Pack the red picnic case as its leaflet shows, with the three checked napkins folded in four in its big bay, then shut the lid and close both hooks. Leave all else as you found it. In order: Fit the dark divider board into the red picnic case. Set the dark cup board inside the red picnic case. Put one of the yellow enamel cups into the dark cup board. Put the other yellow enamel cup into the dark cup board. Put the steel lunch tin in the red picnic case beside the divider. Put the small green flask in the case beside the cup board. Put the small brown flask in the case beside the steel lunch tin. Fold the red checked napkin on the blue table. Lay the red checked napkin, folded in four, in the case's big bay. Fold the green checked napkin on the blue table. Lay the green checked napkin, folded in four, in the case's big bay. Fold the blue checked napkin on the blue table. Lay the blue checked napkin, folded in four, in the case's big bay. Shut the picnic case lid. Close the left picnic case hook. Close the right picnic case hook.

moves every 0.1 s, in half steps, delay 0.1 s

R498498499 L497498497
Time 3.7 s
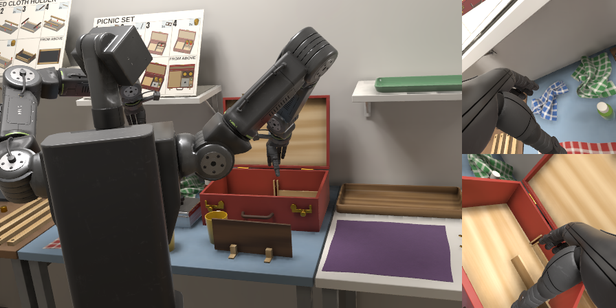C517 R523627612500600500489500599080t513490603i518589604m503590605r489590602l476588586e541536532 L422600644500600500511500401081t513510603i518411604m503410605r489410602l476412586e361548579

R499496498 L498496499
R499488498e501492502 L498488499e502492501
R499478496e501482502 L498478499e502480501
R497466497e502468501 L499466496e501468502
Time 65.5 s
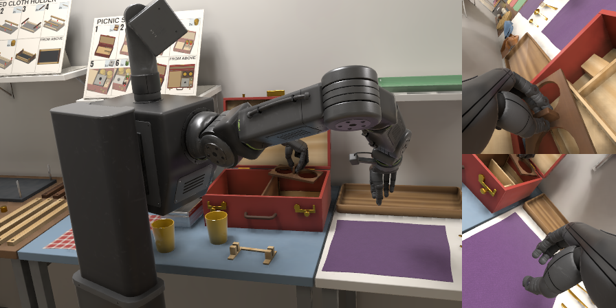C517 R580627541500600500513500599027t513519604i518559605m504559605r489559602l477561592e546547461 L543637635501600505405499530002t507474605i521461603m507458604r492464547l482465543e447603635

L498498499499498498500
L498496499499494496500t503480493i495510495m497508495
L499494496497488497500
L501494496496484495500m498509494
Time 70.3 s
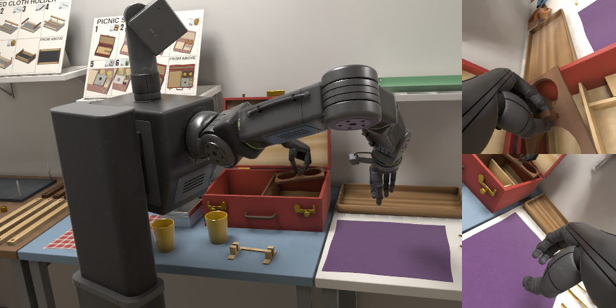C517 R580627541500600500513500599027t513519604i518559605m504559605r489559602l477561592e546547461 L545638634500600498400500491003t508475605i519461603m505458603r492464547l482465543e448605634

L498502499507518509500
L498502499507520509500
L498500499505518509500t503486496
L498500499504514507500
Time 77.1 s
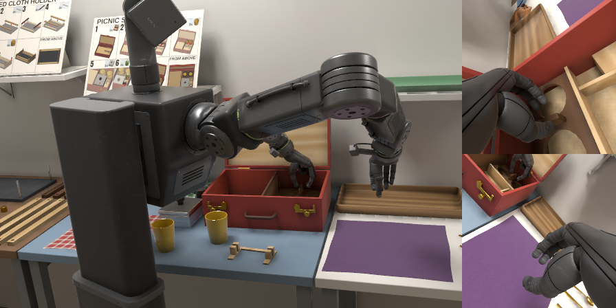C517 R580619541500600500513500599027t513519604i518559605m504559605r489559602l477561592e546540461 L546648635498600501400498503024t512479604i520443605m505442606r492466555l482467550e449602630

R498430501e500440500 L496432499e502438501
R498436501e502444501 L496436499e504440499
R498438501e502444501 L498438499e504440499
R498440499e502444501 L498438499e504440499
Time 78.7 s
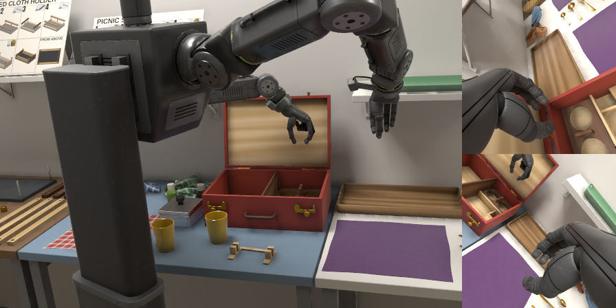C517 R580584541500600500513500599027t513519604i518559605m504559605r489559602l477561592e546505461 L546613635498600501400498503024t512479604i520443605m505442606r492466555l482467550e449568630

hold
hold
L488500495t501502500i500498500m500498500
L476502490t501508500i500492500m500492500
L454508478500498500500t500513500i500487500m500487500
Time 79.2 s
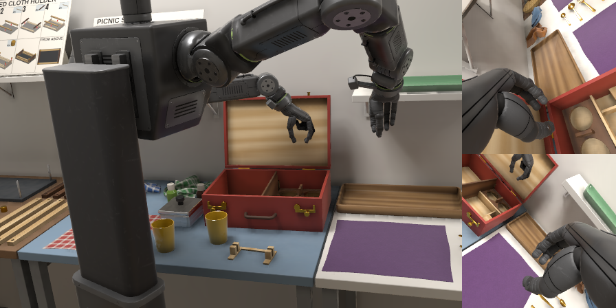C517 R580584541500600500513500599027t513519604i518559605m504559605r489559602l477561592e546505461 L545613635498600501400498503026t512480604i520441605m505441606r492466555l482467550e448568630

L431512470499494498500t500517500i500484500m500484500
L409516457499492498500t500518500i500483500m500483499
L392520450498492499500t500518499i499485500m500483499
L385522445498492499500m500488500
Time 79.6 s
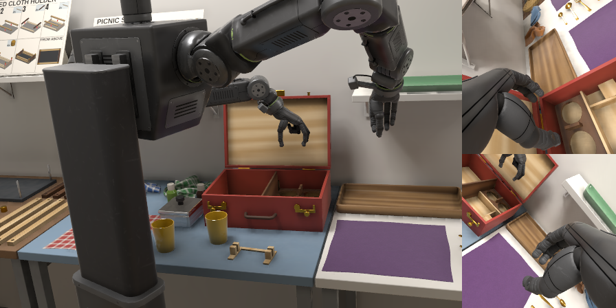C517 R580584541500600500513500599027t513519604i518559605m504559605r489559602l477561592e546505461 L536615630499600501400499501066t513500605i520421606m505421605r492466555l482467550e436574633

L380524443498490501500i500493499m500493500
L380524443498490501500
L379524441498490501500
L380524443498490499500e393520495
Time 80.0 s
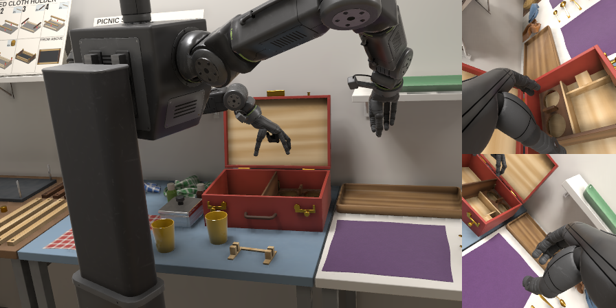C517 R580584541500600500513500599027t513519604i518559605m504559605r489559602l477561592e546505461 L518619622499600501400499496081t512509604i520412605m505412605r492466555l482467550e419580634

L377524441499492498500
L377524441498492501500
L379526441498492501500
L381528438498492501500
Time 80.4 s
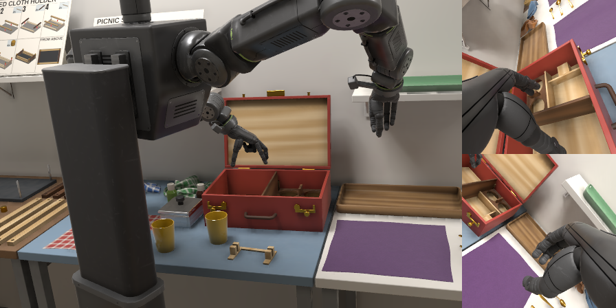C517 R580584541500600500513500599027t513519604i518559605m504559605r489559602l477561592e546505461 L498623612500600500400500490081t512509604i520411605m505412605r492466555l482467550e402582632

L383530438
L384530435500494500500
L386532435
L387534432500496500500
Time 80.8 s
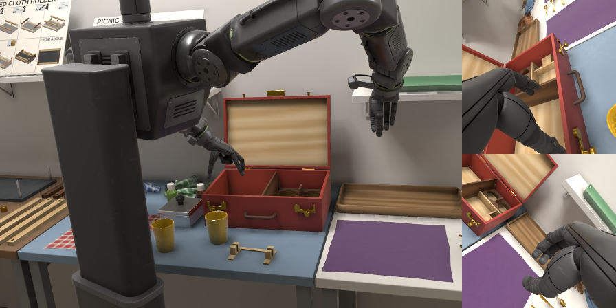C517 R580584541500600500513500599027t513519604i518559605m504559605r489559602l477561592e546505461 L482628603500600500401500487081t512509604i520411605m505412605r492466555l482467550e386583627

L387534432498496501500
L387534432e411478463
L388534434500496500500e415472464
L387534432
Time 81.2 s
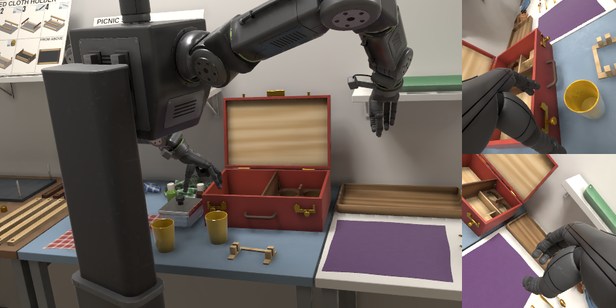C517 R580584541500600500513500599027t513519604i518559605m504559605r489559602l477561592e546505461 L465633593500600500401500485081t512509604i520411605m505412605r492466555l482467550e372580621

L390534434500496500500
L397532436
L407528443
L427522454
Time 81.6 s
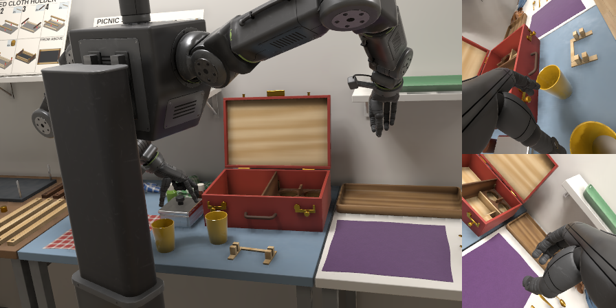C517 R580584541500600500513500599027t513519604i518559605m504559605r489559602l477561592e547505461 L447639582501600500401501483081t512509604i520411605m505412605r492466555l482467550e360575615

L448516469
L470510482
hold
hold
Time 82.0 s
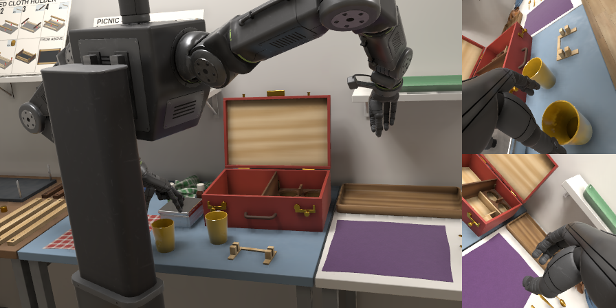C517 R580584541500600500513500599027t513519604i518559605m504559605r489559602l477561592e546505461 L441641578501600500401501483081t512509604i520411605m505412605r492466555l482467550e357572612

hold
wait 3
L498500501500498500500
L500500500
hold
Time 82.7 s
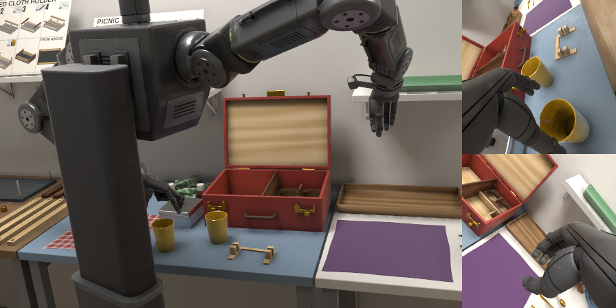C517 R580584541500600500513500599027t513519604i518559605m504559605r489559602l477561592e546505461 L441641578500600500402500482081t512509604i520411605m505412605r492466555l482467550e357572612

hold
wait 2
Rt500497501i500504501m500502500r500499500
Rt499488502i500514502m500510501r501490496l501495499
Rt500478501i501522501m501520502r502476479l504480490
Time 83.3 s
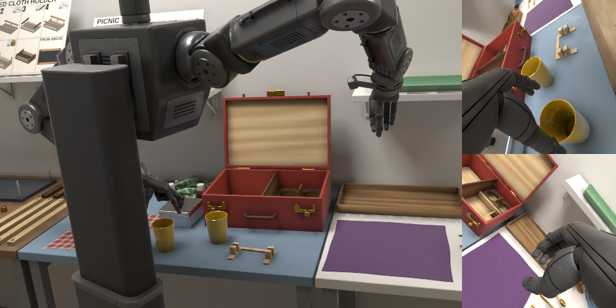C517 R580584541500600500513500599031t513518605i518562606m504560605r489558602l477561592e546505461 L441641578500600500402500482081t512509604i520411605m505412605r492466555l482467550e357573612

Rt500475498i502522499m502526500r502477465l506472474
Rt500481497i502516497m502521498r502487462l504480465
Rt500490498i501508498m501512498r501497478l501492472
Rl500500484
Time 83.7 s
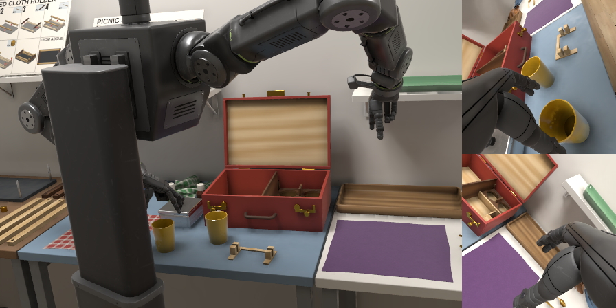C517 R580584541500600500513500599080t512491604i520587605m505587606r492533562l483532561e546505461 L441641578500600500402500482081t512509604i520411605m505412605r492466555l482467550e357573612

Rm500501500r500500498
R498500501r500501496l500501497
R493504506504498501500
R484512523513496502500r500500498l500500499
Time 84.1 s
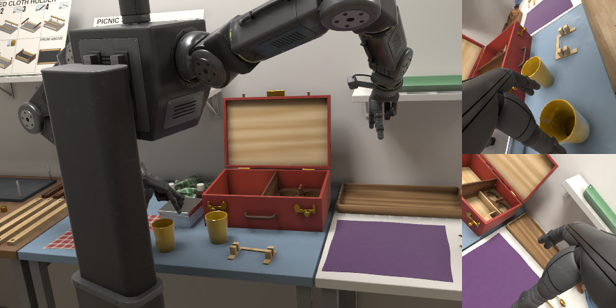C517 R580584541500600500513500599080t512489603i520589604m505590605r492534557l482533551e547506461 L441641578500600500402500482081t512509604i520411605m505412605r492466555l482467550e357573612

R469526550526492505500e518542499
R450540581541488507500e530570504
R432552611554488508500e541600513
R416560636562492507500e546634524
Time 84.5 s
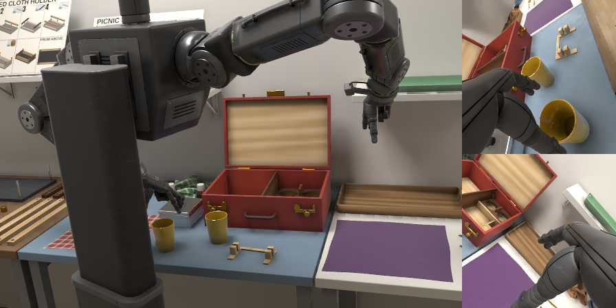C517 R575588549497599514509486599080t512489603i520589604m505590605r492534556l482533550e550515462 L441641578500600500402500482081t512509604i520411605m505412605r492466555l482467550e357573612

R399568651562500505500e549654542
R381578659553506504500e547672562
R357590657536510502500e539682587
R327602645513506501500e529682610
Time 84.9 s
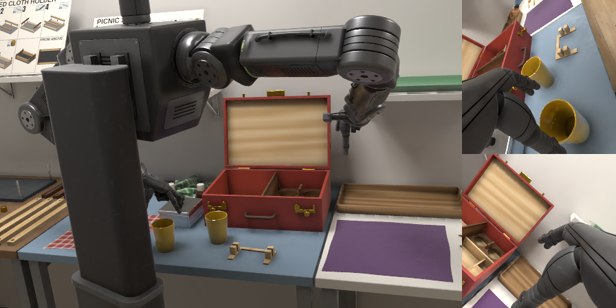C517 R561599573493589545509456589080t512490603i520589604m505590605r492534556l482533550e558539469 L441641578500600500402500482081t512509604i520411605m505412605r492466555l482467550e357573612

R294612623487496498500e515676633
R262612590466478491500e500660648
R238604551451458487500e486640656
R233586511445438480500e475616655
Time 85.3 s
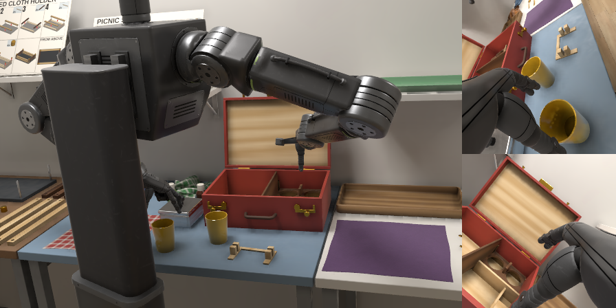C517 R531616592494591540507460591080t512490603i520589604m505590605r492534556l482533550e559565490 L441641578500600500402500482081t512509604i520411605m505412605r492466555l482467550e357573612

R248564478444424478500e469592646
R279542454452420476500e466568630
R322526444461424480500e467548609
R371514447470436483500e476530584
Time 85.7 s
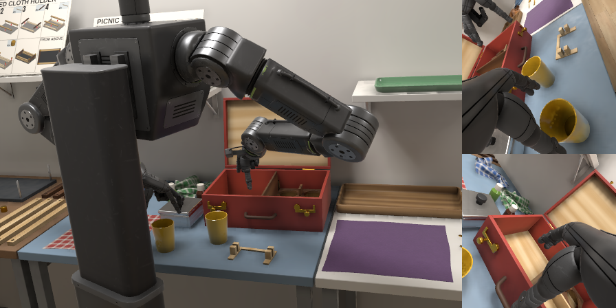C517 R493627589495599511469488594080t512490603i520589604m505590605r492534556l482533550e554578511 L441641578500600500402500482081t512509604i520411605m505412605r492466555l482467550e357572612

R420506460483456490500
R460500476490476494500
hold
hold
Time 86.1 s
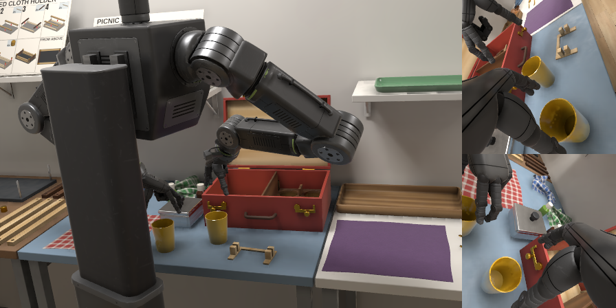C517 R480628583500600500447500585080t512490603i520589604m505590605r492534556l482533550e552580517 L441641579500600500402500482081t512509604i520411605m505412605r492466555l482467550e357572612

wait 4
R501500498
hold
hold
hold
R499506498t500501500i500499500m500499500 L499502498
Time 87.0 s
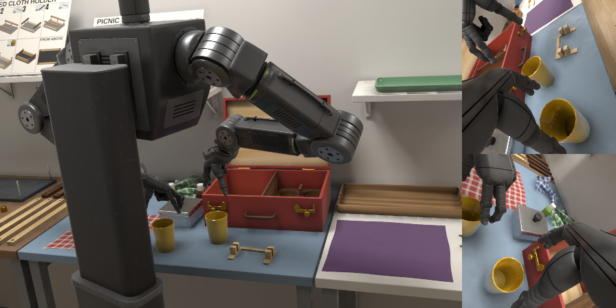C517 R480628583500600500447500585080t512490603i520589604m505590605r492534556l482533550e552580517 L441641578500600500402500482081t512509604i520411605m505412605r492466555l482467550e357572612

R498514501t500504501i500498500m500498500 L499506498
R496528501t500514503i500493502m500492500r500500498l500500499 L499512496
R495540504t500501500i500500501m500499500r499500500l500500501 L499518496
R491554505t500497499l500500501 L499524496
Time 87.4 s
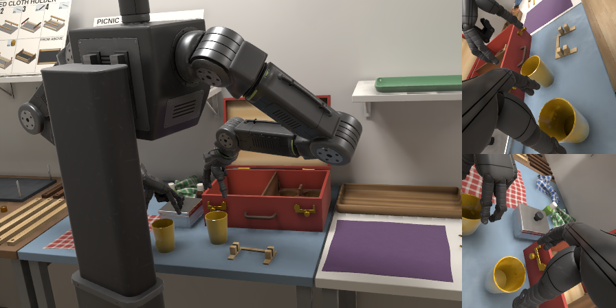C517 R480631583500600500447500585074t513498605i520585606m505584605r492534555l482533550e551581517 L441642578500600500402500482081t512509604i520411605m505412605r492466555l482467550e357573612

R491566505r500500501 L499528498
R490572503 L499532498
R492574502 L499532498
R494570502 L499530498
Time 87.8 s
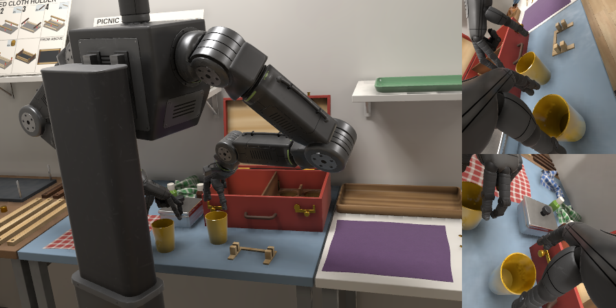C517 R478642584500600500447500585080t513492604i520585606m505587605r492534556l482533551e547585517 L441647578500600500402500482081t512509604i520411605m505412605r492466555l482467550e358575610

R498564501 L499528498
R499550498 L499522498
R499534498 L499514498
L499508498
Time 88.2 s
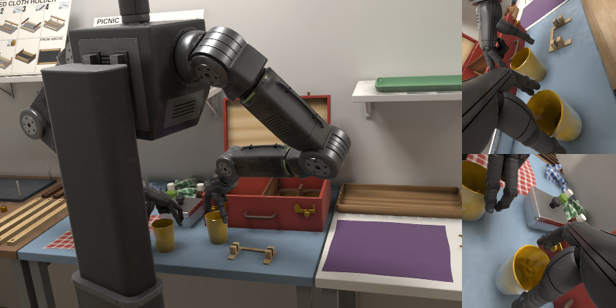C517 R478650585500600500447500585080t513492604i520585606m505588605r492534556l482533551e545588517 L441651578500600500402500482081t512509604i520411605m505412605r492466555l482467550e358576609

R499508498
hold
hold
hold
hold
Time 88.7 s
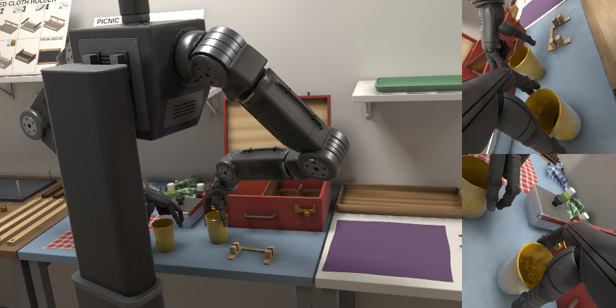C517 R478652585500600500447500585080t513492604i520585606m505588605r492534556l482533551e544588516 L441652578500600500402500482081t512509604i520411605m505412605r492466555l482467550e358577609

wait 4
Rt500509501i500497500m500494500 Lt500491501i500505501m500506500
Rt500515501i500491500m500489500 Lt500486501i500511501m500511500
Rt500514500i500491499m500488500 Lt500486500i500512500m500512500
Rt500509500m500488500 Lt500490500i500510500m500512500
Ri500498499m500495500 Lt500496500i500504500m500505500
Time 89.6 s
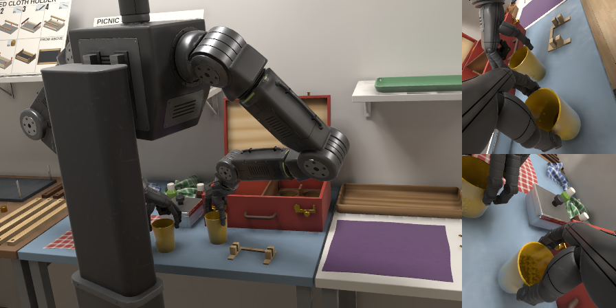C517 R478652585500600500447500585058t513505604i520576605m505575605r492534556l482533551e544588516 L441652578500600500402500482058t513495604i520424605m505424605r492466555l482467550e358577609

Rt500505500i500500501m500499500l500500499 L501498496t500496500i500501500m500500499
Rt500512500i500497501m500498500r500500499 Lt500489500i500502500m500501500r500500499
Rt500518498i500494500m500494499r500500497l501500498 Lt501483499i499505500m500505500r500500497l500500498
Rt501518498i499492500m500492499l501500498 Lt501482498i499508500m500508499
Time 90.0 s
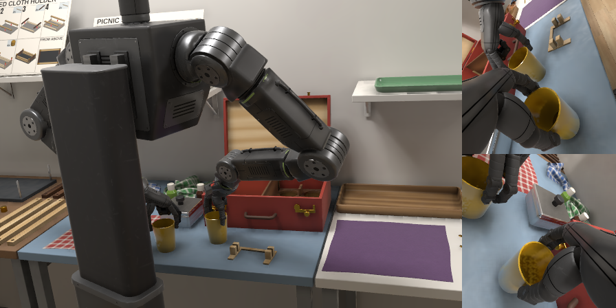C517 R478652585500600500447500585056t512507604i520576606m505576605r492534554l482533549e544588516 L441651578500600500402500482057t512493605i520424605m505424605r492466554l482467549e358577609

Rt501516499m500491499 Li499509500m500509499l501500498
Rr500500498l501500498 Lt501485498r500500498l501499498
Rr500500498 Lr500500498
Rr500500498l500500498 Lr500500498l500500498
hold
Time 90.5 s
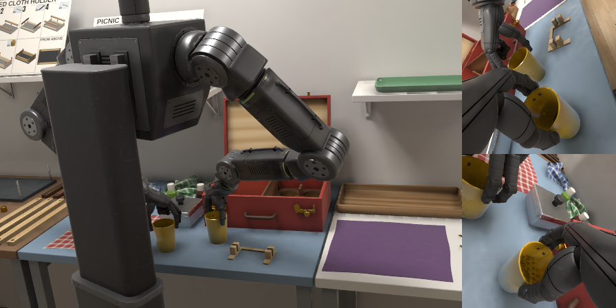C517 R478652585500600500447500585055t512508605i520576606m505576605r492533551l483533546e544588516 L441651578500600500402500482056t513493604i520424605m505425605r492466551l483467546e358577609

Rt501516498r500500498l500500498 Lr500500498l500500498
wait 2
R499490498r500501498l500501499 Lr500499498l500499499
R501478498
R501456498
